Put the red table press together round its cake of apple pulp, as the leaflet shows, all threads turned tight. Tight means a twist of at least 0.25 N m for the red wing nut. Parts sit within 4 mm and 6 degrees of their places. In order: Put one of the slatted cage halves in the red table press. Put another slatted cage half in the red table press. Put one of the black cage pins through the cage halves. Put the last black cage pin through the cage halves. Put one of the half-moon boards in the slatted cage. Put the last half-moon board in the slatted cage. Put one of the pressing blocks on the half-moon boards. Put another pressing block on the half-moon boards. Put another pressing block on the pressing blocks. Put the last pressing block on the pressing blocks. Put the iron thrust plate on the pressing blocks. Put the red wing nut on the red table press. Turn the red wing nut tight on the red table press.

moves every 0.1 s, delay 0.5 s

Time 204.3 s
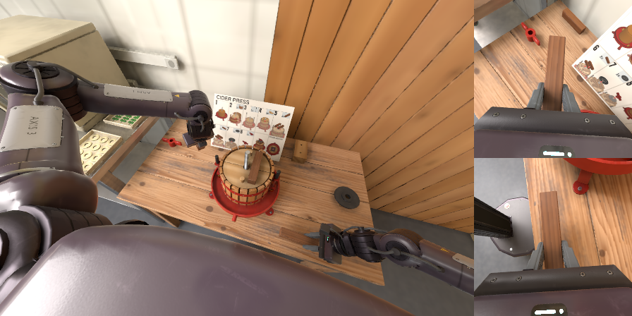C555 R566673274456589516535500594031e629561218 L457634367475584548589500546031e410544316

L530496469500518500500
L529499468500518500500
L529500468500518499500
L529502468500517499500
L527508471500515500500e520500508
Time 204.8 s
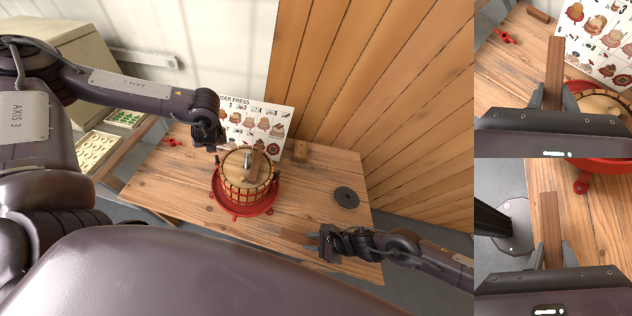C555 R566674274456588516535500594031e629561218 L475623354492584554599500514031e413535317

L523513477500512500500
L515516486500506500500
L508515494
L502509498
hold
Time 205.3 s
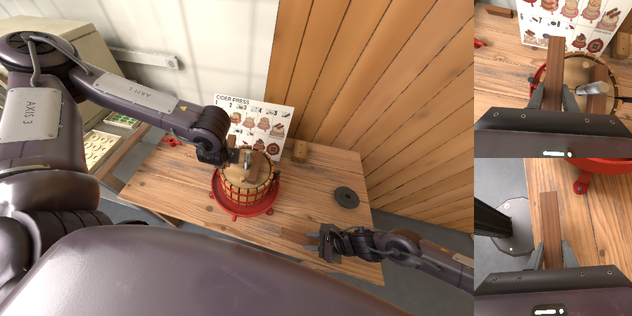C555 R566674274456589516535500594031e629561218 L492624337511584554598500480031e419535319

hold
hold
hold
hold
L500503500500501500500
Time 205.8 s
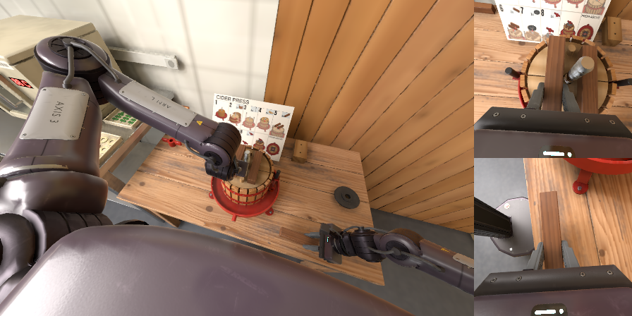C555 R565673274456588516535500594031e629561218 L498630332515584552596500473031e427538323

L500507500
L499508499
L499507499501500499500
L500507499
L499506499
hold
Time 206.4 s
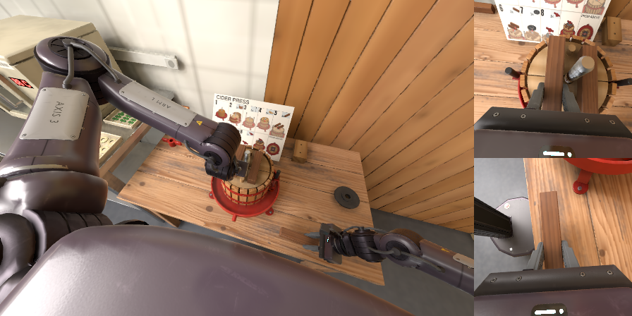C555 R565673274456588516535500594031e629561218 L498631332515584552596500472031e427538323

L499500499500500500513
hold
hold
hold
hold
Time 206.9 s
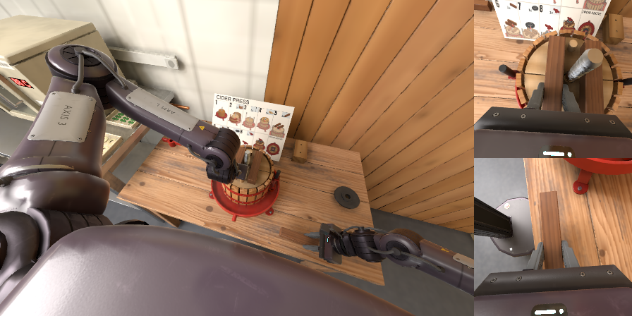C555 R565673274456588516535500594031e629561218 L498635333516584553596500472031e428541323

hold
hold
hold
hold
hold
hold
